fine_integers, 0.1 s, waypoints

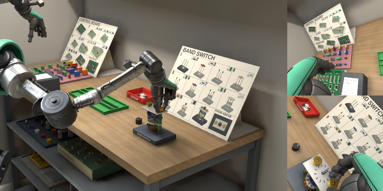R 248 -725 972, -1 1 -100, 98 -19 -1, 19, tips 15 30 125, 24 64 126, 6 65 126, -10 40 66, -22 39 59. L 506 -67 1128, 0 0 -100, -100 0 0, 96, tips 15 12 123, 21 -106 124, 4 -106 125, -13 -107 122, -28 -104 102. Base. Camera -1092 -1107 1525, 89 30 -34, 32 -95 1
24762,-72502,97224,-24159,-19888,76,1885,1489,3038,12496,2397,6373,12568,617,6473,12589,-956,4035,6568,-2161,3867,5939,50591,-6672,112758,22222,-22206,3,9600,1506,1198,12309,2109,-10565,12424,396,-10619,12530,-1255,-10691,12154,-2816,-10439,10221,0,0,0

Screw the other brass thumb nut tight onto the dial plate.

24762,-72502,97224,-22435,-21978,20,1624,1525,3387,12339,2347,6231,12464,619,6286,12555,-960,4063,6631,-2147,3864,5979,50607,-6662,112767,22218,-22208,-5,9600,1503,1197,12309,2112,-10565,12424,395,-10619,12530,-1256,-10691,12154,-2817,-10439,10221,10,2,3
